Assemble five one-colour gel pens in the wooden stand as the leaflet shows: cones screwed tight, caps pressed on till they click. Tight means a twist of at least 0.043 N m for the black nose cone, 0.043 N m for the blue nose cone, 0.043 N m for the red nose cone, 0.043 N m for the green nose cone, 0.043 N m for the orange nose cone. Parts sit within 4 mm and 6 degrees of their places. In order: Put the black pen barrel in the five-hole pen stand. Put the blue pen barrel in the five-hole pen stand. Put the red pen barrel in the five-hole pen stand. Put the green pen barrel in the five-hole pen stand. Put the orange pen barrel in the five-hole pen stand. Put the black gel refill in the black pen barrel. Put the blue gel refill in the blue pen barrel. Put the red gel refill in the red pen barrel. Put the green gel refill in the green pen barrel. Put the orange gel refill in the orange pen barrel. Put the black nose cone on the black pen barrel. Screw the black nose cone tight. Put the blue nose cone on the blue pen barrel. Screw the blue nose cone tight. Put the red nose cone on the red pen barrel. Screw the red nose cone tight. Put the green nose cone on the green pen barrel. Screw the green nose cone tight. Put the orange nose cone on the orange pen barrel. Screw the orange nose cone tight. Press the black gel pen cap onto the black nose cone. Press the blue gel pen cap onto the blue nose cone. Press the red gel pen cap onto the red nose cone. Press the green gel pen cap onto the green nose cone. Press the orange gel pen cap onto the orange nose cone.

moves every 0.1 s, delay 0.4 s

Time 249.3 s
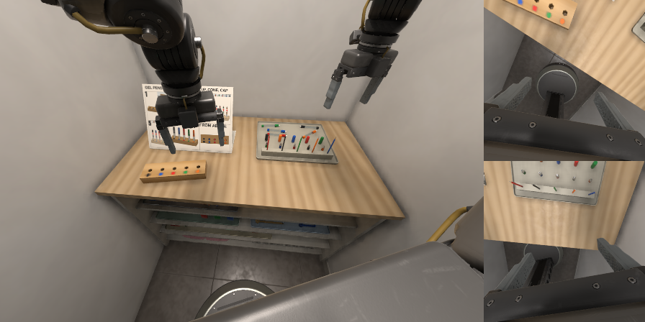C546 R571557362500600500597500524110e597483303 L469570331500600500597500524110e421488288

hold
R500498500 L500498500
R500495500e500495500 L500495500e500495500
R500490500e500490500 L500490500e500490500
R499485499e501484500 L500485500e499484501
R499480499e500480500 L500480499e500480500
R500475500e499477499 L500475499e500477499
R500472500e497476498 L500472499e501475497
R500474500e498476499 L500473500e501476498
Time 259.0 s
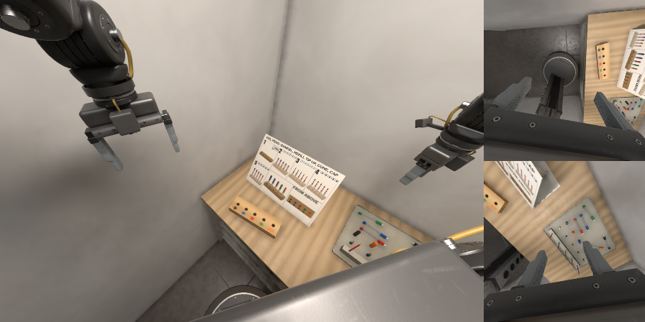C546 R629602325499600500591501542063e642512268 L445566317504600492588500547110e396487278

R539540483500496499491 L500500500
R538540485500496499500
R538541487500495499493
R537543488500495500500
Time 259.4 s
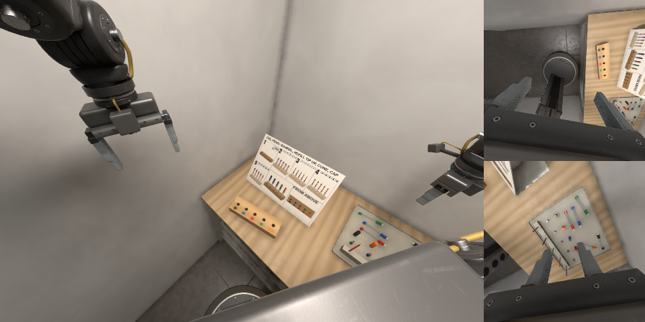C546 R645618317499600500588501548044e646518263 L445566317504600492588500547110e396487278

R537544489501496500500
R535544491501496499500
R535545493500496499500
R534547494500495499500
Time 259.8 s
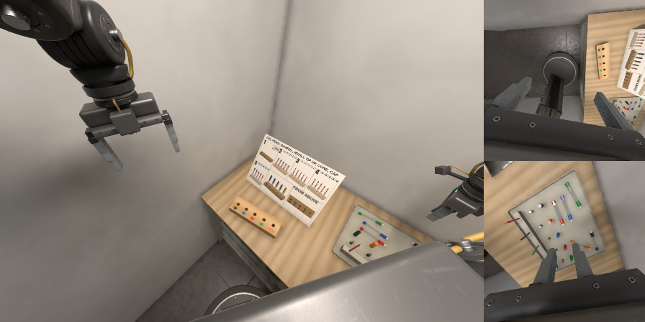C546 R661635312499600499584501554028e649526265 L445566317504600492588500547110e396487278

R533547495500496499500
R531548496501496499500
R530550498501496500500
R528551499500496500500
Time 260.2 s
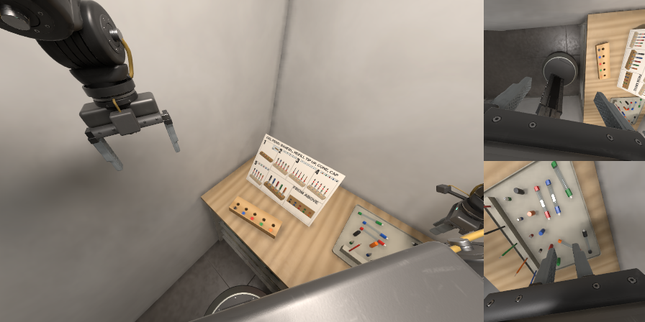C546 R675654308499600500581501559028e651539271 L445566317504600492588500547110e396487278

R526551500500496499500
R518544501501497499500
R511535501501498499500
R505519501500499499500
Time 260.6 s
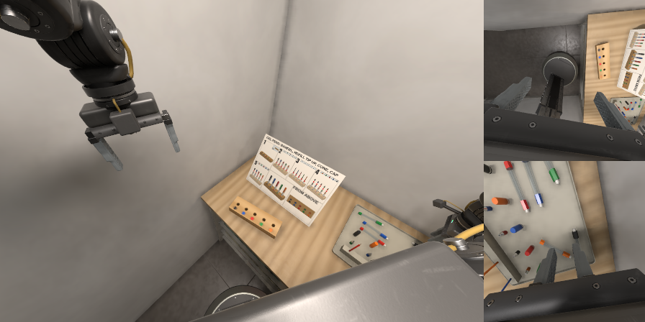C546 R686672307499600500577501563028e651553277 L445566317504600492588500547110e396487278

hold
hold
hold
hold
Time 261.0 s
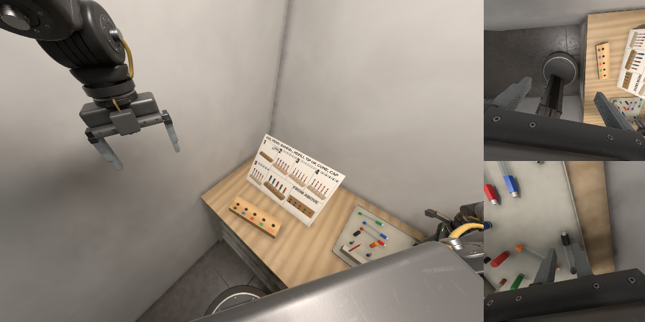C546 R692689307499600500574501567028e645579283 L445566317504600492588500547110e396487278

R500513501
R500524502
R499525502
R501516502
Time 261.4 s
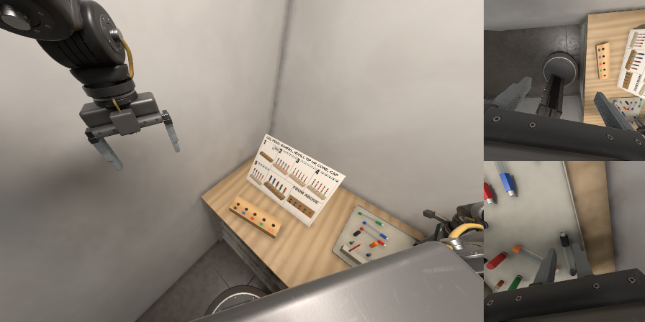C546 R693689307500600500574500567028e645579284 L445566317504600492588500547110e396487278

hold
hold
R500499499
R499500499500500500478
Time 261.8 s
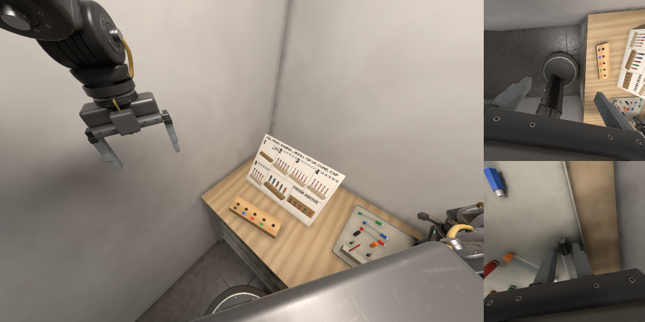C546 R693697308500600500574500567028e639592286 L445566317504600492588500547110e396487278

R500500500
hold
hold
hold
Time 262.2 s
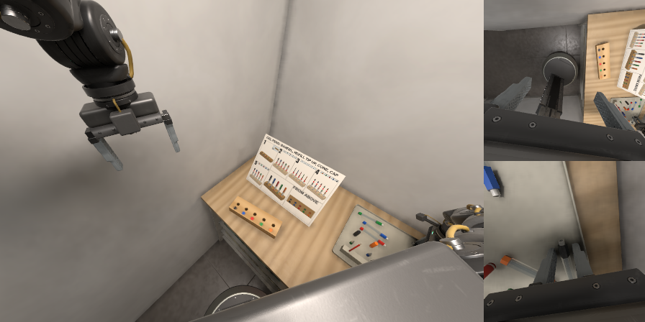C546 R693698308500600500574500567028e639593286 L445566317504600492588500547110e396487278

hold
hold
hold
R500490500
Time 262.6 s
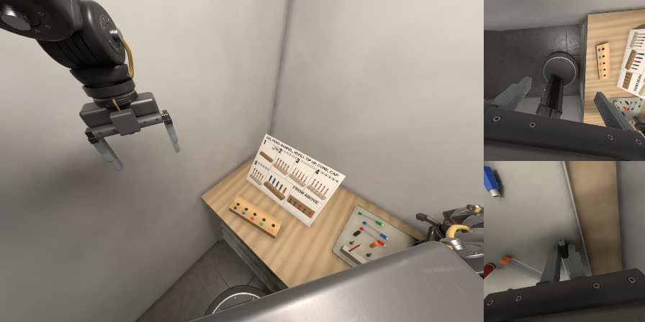C546 R693698308500600500574500567014e639593286 L445566317504600492588500547110e396487278

R498482500
R490483501500496500500
R475493502500491500500
R460501503500487500500
R452507504500485500500
R457512504500487501500
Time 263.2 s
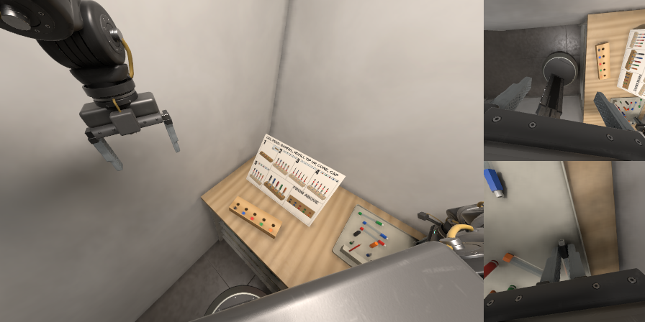C546 R693694308500600500575500567014e642587285 L445566317504600492588500547110e396487278

R468514504500490501500
R484509502
R494504501500498500500
hold
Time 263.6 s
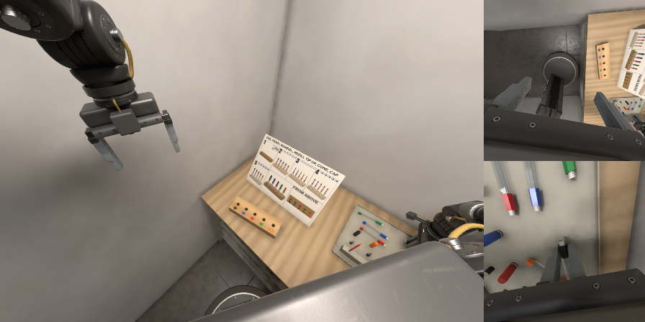C546 R677694309501600500561500579014e647574283 L445566317504600492588500547110e396487278

hold
hold
R500500499500500500514
hold
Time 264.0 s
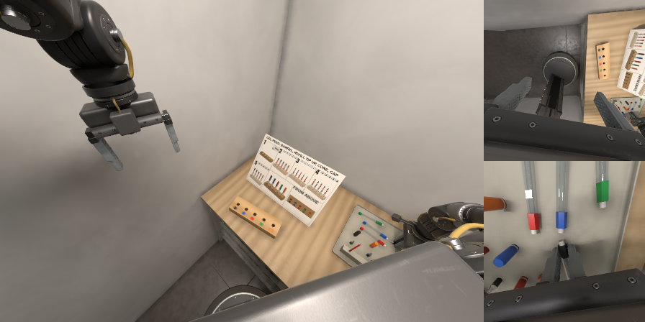C546 R671698310500600500555500583014e646575283 L445566317504600492588500547110e396487278

hold
hold
R501498499499500498500
R503496498496500493500
R505494497492500489500
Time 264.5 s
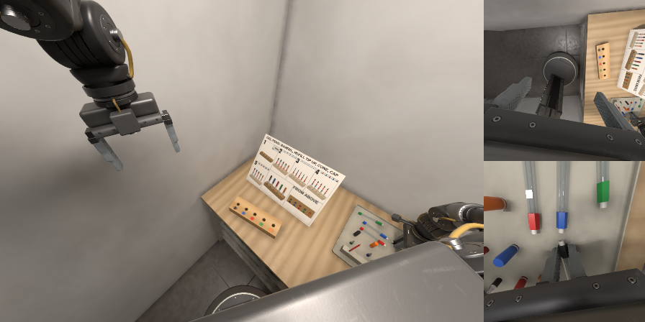C546 R671698310500600500555500583028e646575283 L445566317504600492588500547110e396487278

R506494496490500485500
R507495495489500484500
R508495494488500483500
R508495494488500483500
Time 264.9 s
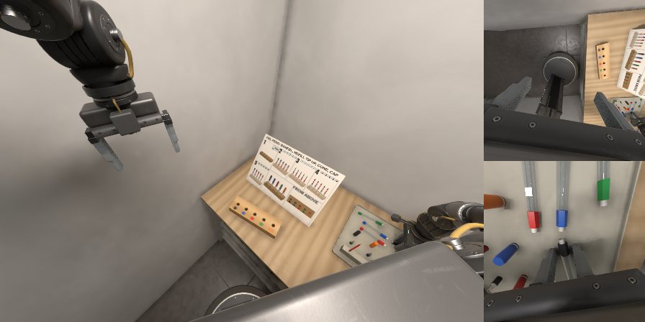C546 R671697310504600498555500583028e646575283 L445566317504600492588500547110e396487278

R507495495489500483500
R507495495490500484500
R506496496491500487500
R503497498494500491500
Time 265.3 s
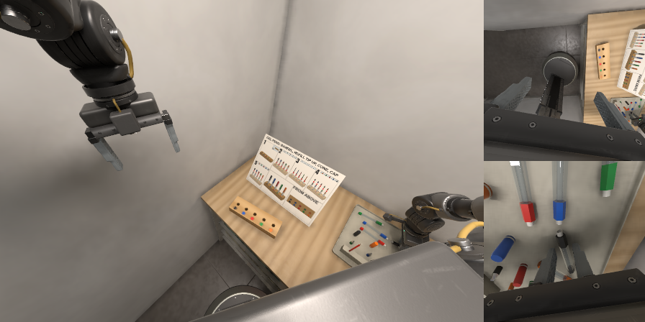C546 R674695307528594481555500583028e643578288 L445566317504600492588500547110e396487278

R501499499497500495500
hold
hold
hold
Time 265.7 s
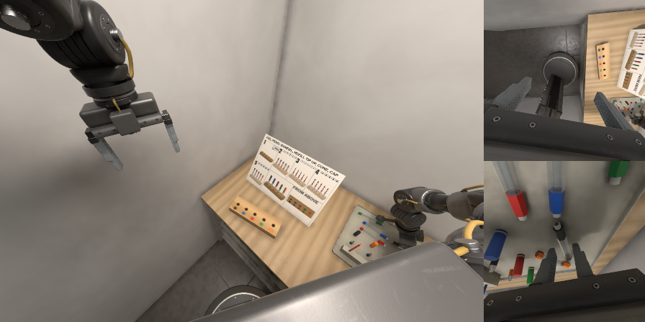C546 R677693306544585471555500583028e640583292 L445566317504600492588500547110e396487278

R500504500500500500503
R499509500
R499510500
R500506500
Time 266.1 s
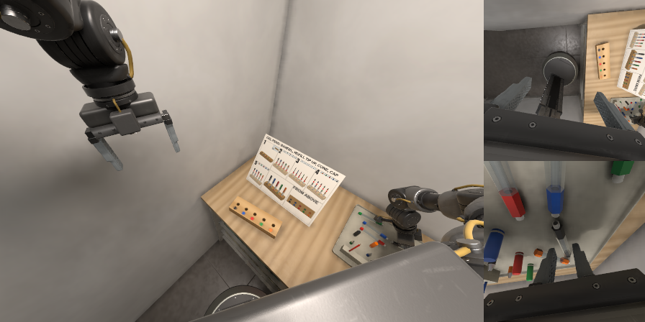C546 R677693306548582468555500583028e639585294 L445566317504600492588500547110e396487278

R500503500
hold
hold
R500499500500500500475
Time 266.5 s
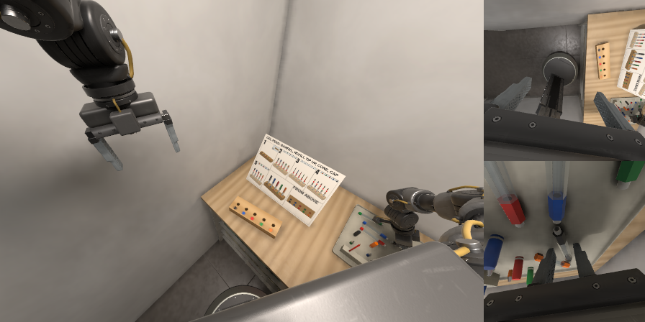C546 R677696306548582468555500583031e637588294 L445566317504600492588500547110e396487278

hold
hold
hold
hold
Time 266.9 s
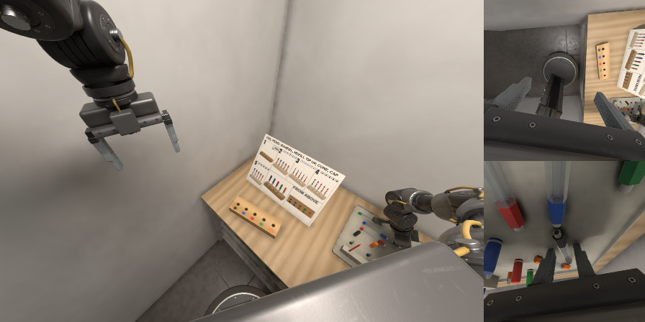C546 R677696306548582468555500583031e637588295 L445566317504600492588500547110e396487278

hold
hold
hold
R500496500
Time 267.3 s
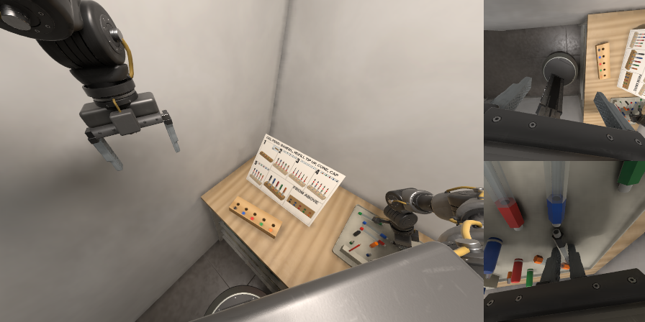C546 R677696306548582468555500583014e637588295 L445566317504600492588500547110e396487278

R498491500500500501500
R489480502502500504500
R477471505505500508500
R464468508507500511500
R453472511508501513500
R446477513508501513500
R444481514508500513500
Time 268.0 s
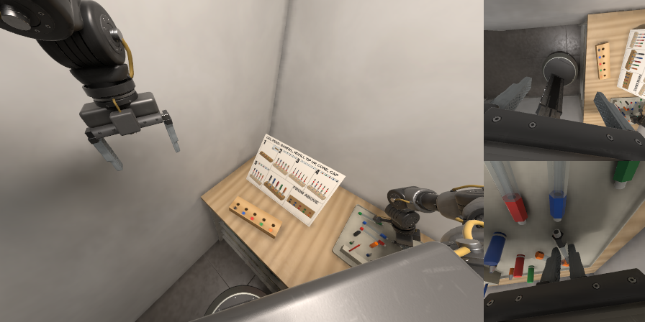C546 R675692306546583469555500583014e639584293 L445566317504600492588500547110e396487278

R443484514508500513500
R442486514508500513500
R442488514508500513500
R440489515508500513500
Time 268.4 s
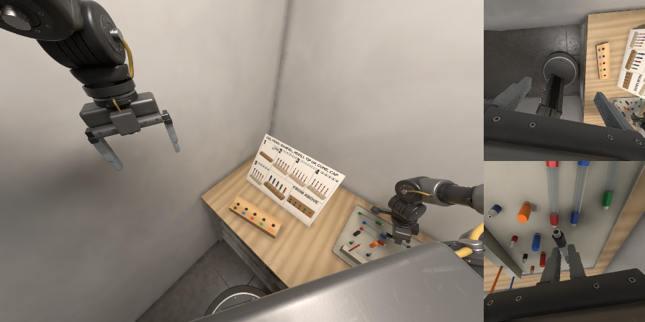C546 R656680311531593480555500583014e646568287 L445566317504600492588500547110e396487279

R440491515508500513500
R440492515508500513500
R440493516508500513500
R441494516507500512500
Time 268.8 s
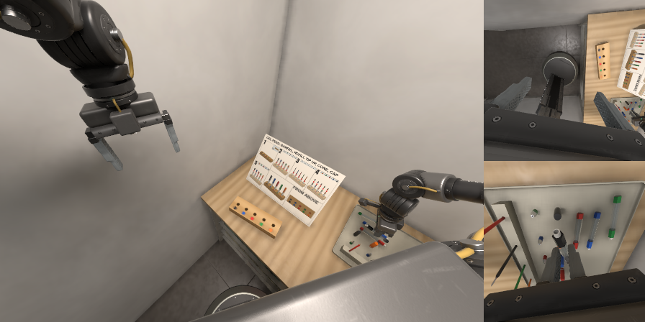C546 R632675317514599491555500583014e647564285 L445566317504600492588500547110e396487278

R442495516507500512500e494508512
R441495515507500512500e493510513
R441495516508500511500
R442496515507500511500
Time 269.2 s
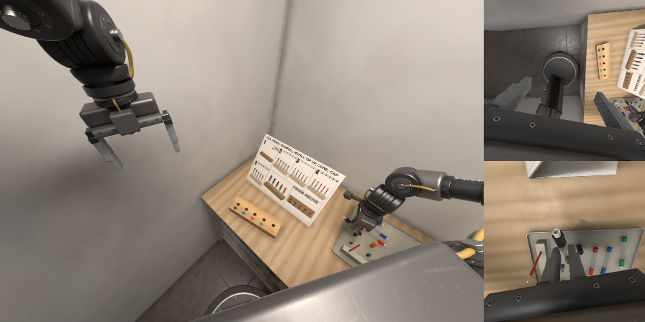C546 R611672322499600501555500583014e647565286 L445566317504600492588500547110e396487278

R441496516507500511500
R442497516507500511500
R442498516507500511500
R441498516508500511500
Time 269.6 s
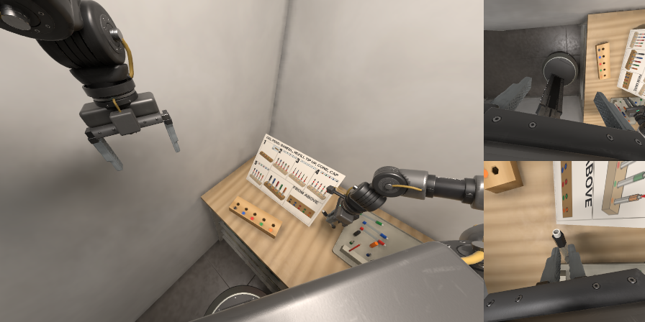C546 R585669329482598512555500583014e643572293 L445566317504600492588500547110e396487278

R442498516508500511500
R442498516507500511500
R442499517507500510500
R442500516507500510500
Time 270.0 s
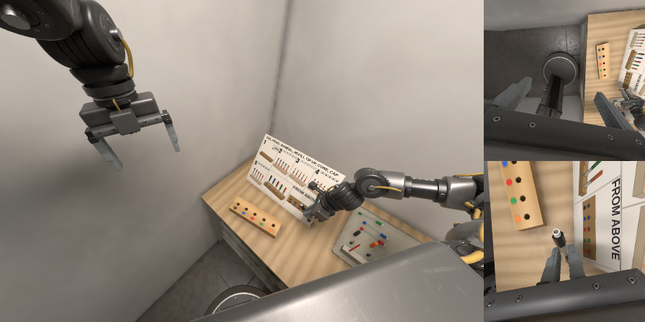C546 R564668335469593520555500583014e638579298 L445566317504600492588500547110e396487278

R443500516507500510500e472529513
R443501516507500510500e471529511
R443501517507500511500e469530509
R444503516507500511500
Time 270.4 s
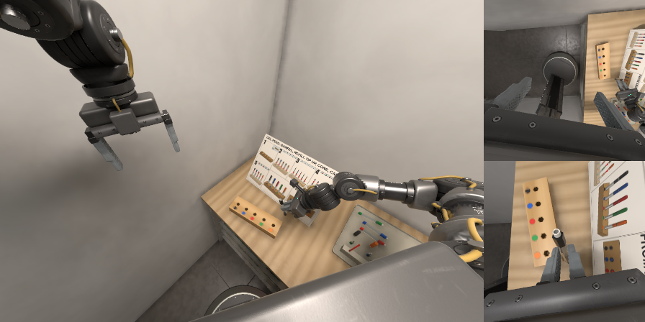C546 R537668343454584530555500583014e627594306 L445566317504600492588500547110e396487278

R444504517507500511500
R446507516508500511500
R458511513507500510500
R472513508506501508500
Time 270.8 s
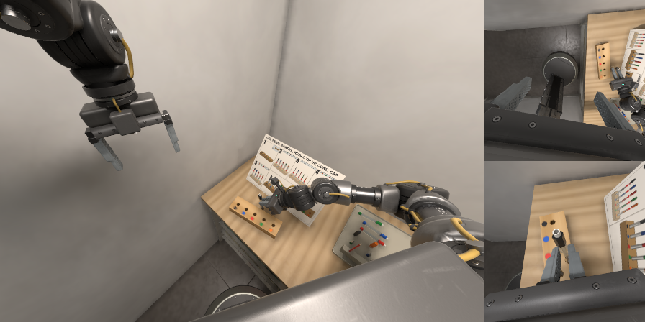C546 R517668348444575536555500584014e618603309 L445566317504600492588500547110e396487278

R487509505504501505500
hold
R501500500
hold
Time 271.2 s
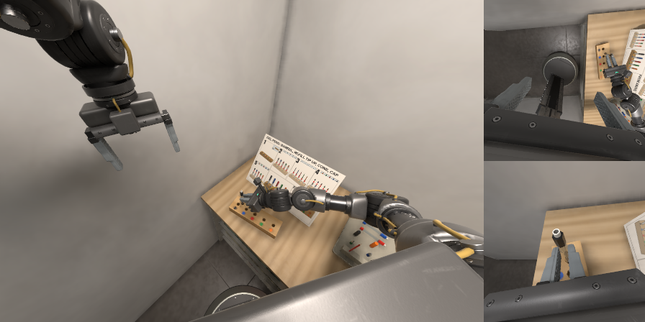C546 R495672355433561543555501584014e602618308 L445566317504600492588500547110e396487278

R500500500
R500501501
R500503501500500501500
R500505501500501502500
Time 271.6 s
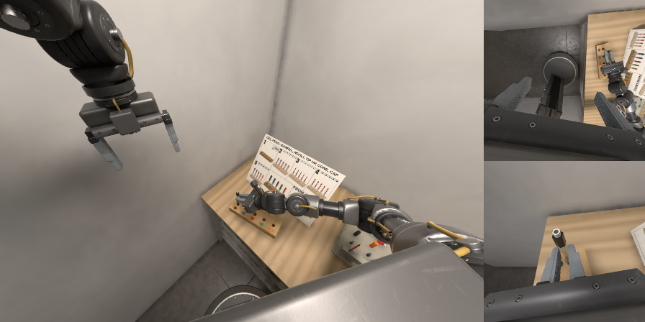C546 R492673356432557545555500583014e600620308 L445566317504600492588500547110e396487278

R501506501
R501505501
R500504500
R499504500
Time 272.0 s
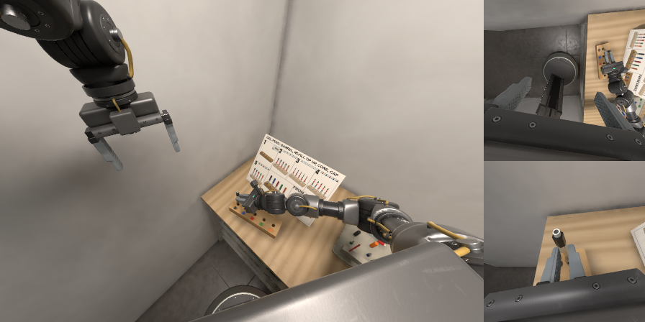C546 R492674356431557545556501583014e600620307 L445566317504600492588500547110e396487278

R499504500
R500504500
R500506500
R500508500
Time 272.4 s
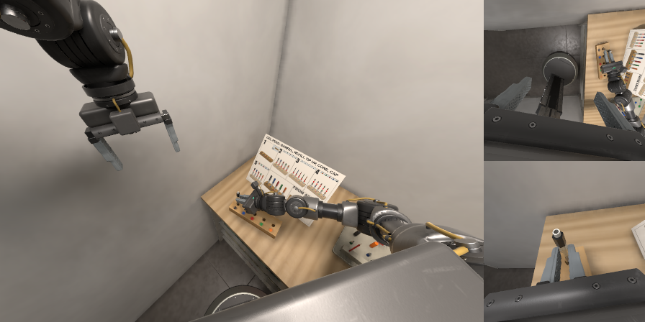C546 R492676357431556546556501583014e600621306 L445566317504600492588500547110e396487278

R500500501500500500500
R499500501499500499500
R499500501
hold
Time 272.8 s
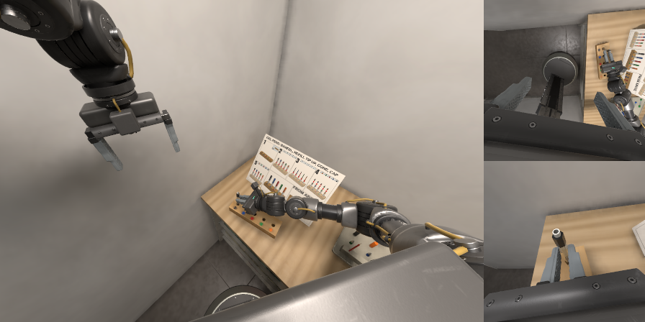C546 R492677357431555546556501583014e599622306 L445566317504600492588500547110e396487279

hold
hold
R499497500
R499494500
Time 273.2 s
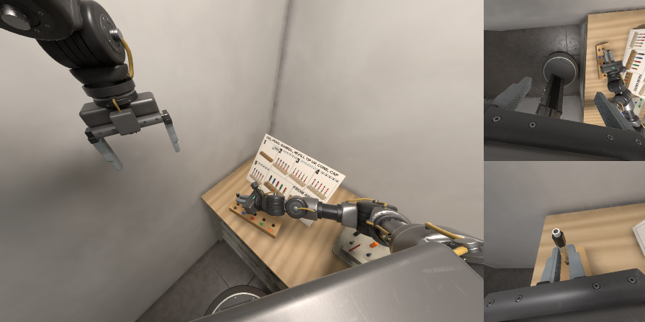C546 R493677357431556546556501583014e600621306 L445566317504600492588500547110e396487278

R500491500
R500491500
hold
hold
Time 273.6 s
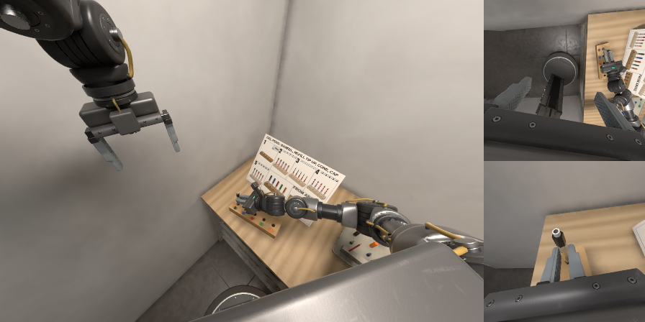C546 R492677357431556546556501583014e600621306 L445566317504600492588500547110e396487278

hold
hold
R500502499
R501504499500500501500
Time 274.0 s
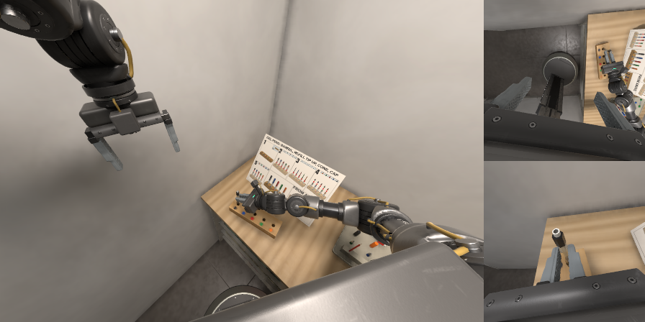C546 R492674357431556546556501583014e600620307 L445566317504600492588500547110e396487278

R501506499
R501505500500500501500
R500505500
R500504500
R500504500
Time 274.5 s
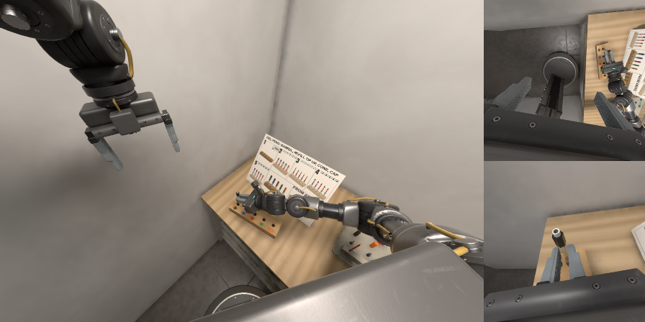C546 R493675357431556546556502583014e600621306 L445566317504600492588500547110e396487278

R500504500
R500505499
R500507499
R499509500
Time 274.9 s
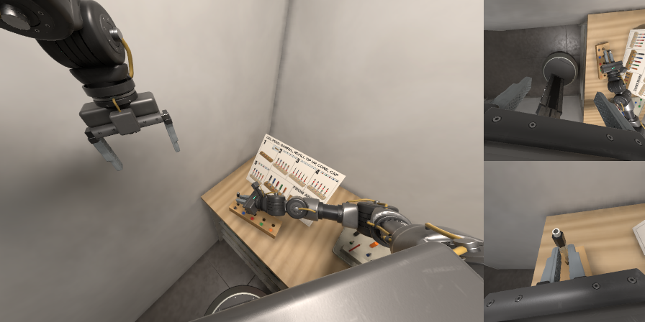C546 R493677357430555546556502583014e600622305 L445566317504600492588500547110e396487278

R500500500
R500500500
R499501501499500499500
hold
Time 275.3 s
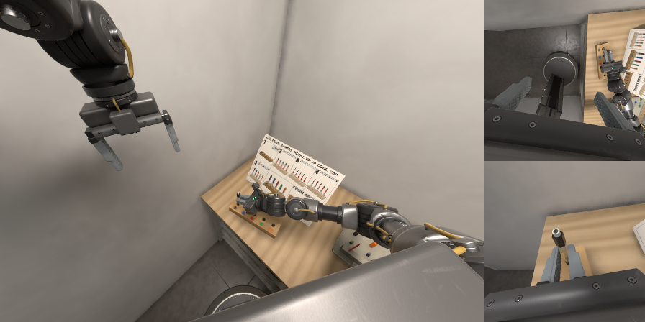C546 R492677357430554547556502583014e599622305 L445566317504600492588500547110e396487279

hold
R500501500
R500499500
R500496500
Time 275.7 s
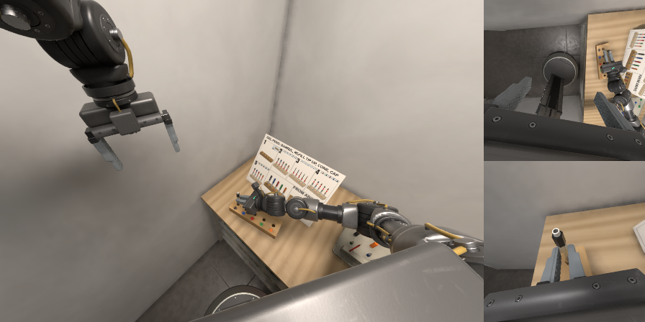C546 R493677357430555546556502583014e600622305 L445566317504600492588500547110e396487278

R500493500
R500491500
R500492499
R500495500
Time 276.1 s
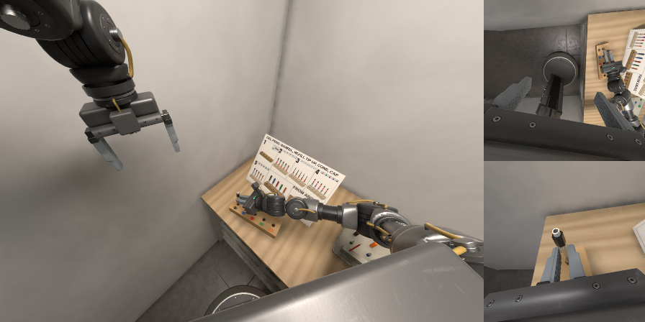C546 R493677357430555546556502583014e600622305 L445566317504600492588500547110e396487278

R500498500
hold
hold
R500499500500496500500
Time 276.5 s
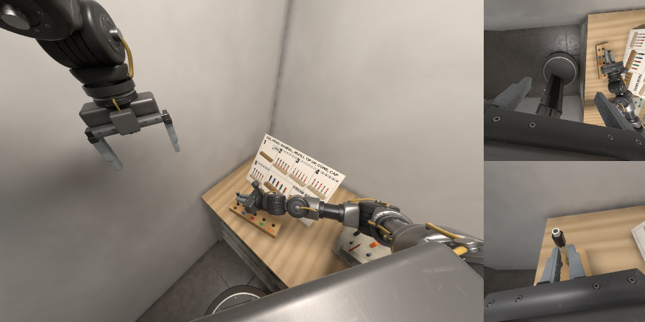C546 R493674357430555546556502583014e601621306 L445566317504600492588500547110e396487278

R500499501500491500500
R499498502500486500500
R499499501500483500500
R499498500500482500500
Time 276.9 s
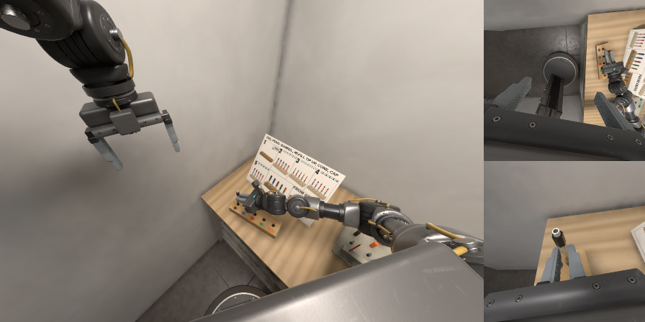C546 R493674357430555545555502584014e601620306 L445566317504600492588500547110e396487278

R500499499499482500500
R501499500499482499500
R501499500500482499500
R500501499500485500500
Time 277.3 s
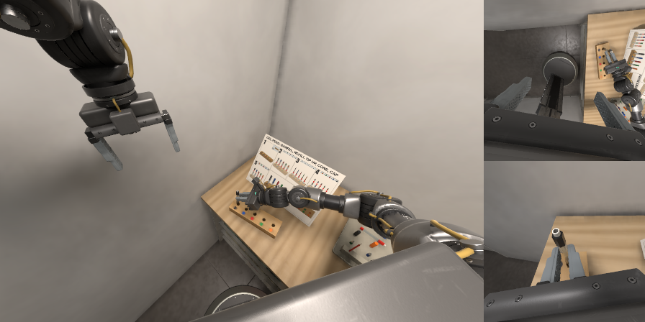C546 R492673357421555529536502593014e601615312 L445566317504600492588500547110e396487278

R500503499500489500500
hold
R500500500500498500500
hold
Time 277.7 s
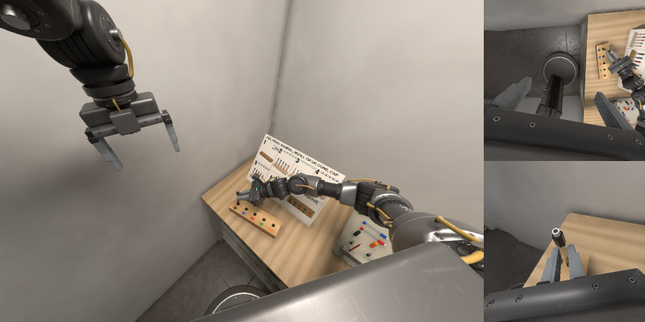C546 R492673357417555509513502599014e599610318 L445566317504600492588500547110e396487278

hold
hold
R500502500
R501504499500500499500
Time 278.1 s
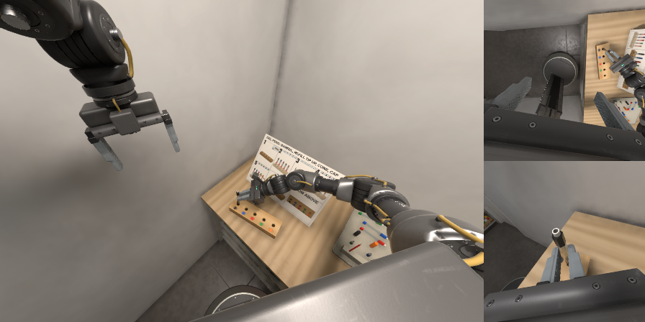C546 R492673357417555505507502600014e597609320 L445566317504600492588500547110e396487278

R501506499500500498500
R501506499501500498500
R500505500
R500504500500500499500
R500503500
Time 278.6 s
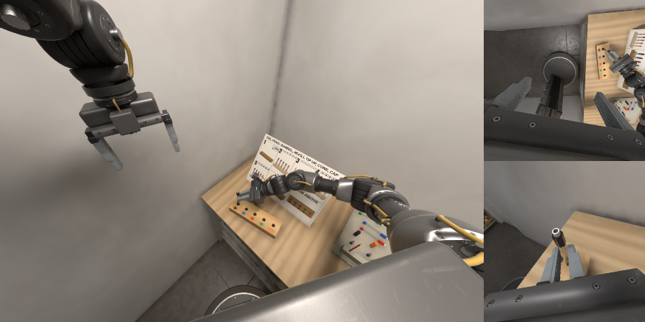C546 R493674357417556505508502600014e597610320 L445566317504600492588500547110e396487278

R500503500
R500505500
R500508500
R500500500500500500500
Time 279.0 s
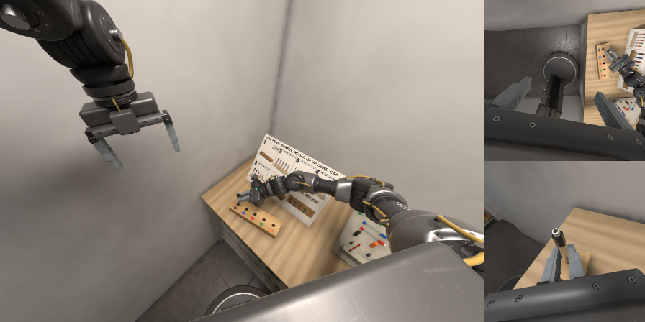C546 R493676357418557505507502600014e596610320 L445566317504600492588500547110e396487278

hold
hold
hold
hold
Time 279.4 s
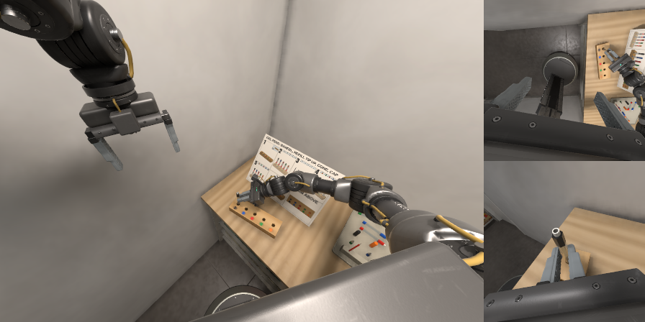C546 R492677357418556505507501600014e596611320 L445566317504600492588500547110e396487279

hold
R500494500
R499489500
R499490501
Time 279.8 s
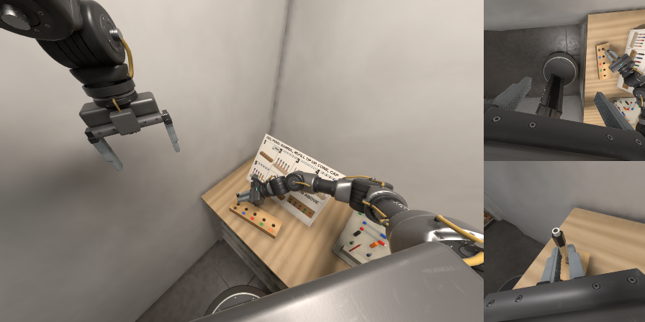C546 R493676357418557505507502600014e596610319 L445566317504600492588500547110e396487278

R500496500
hold
hold
hold
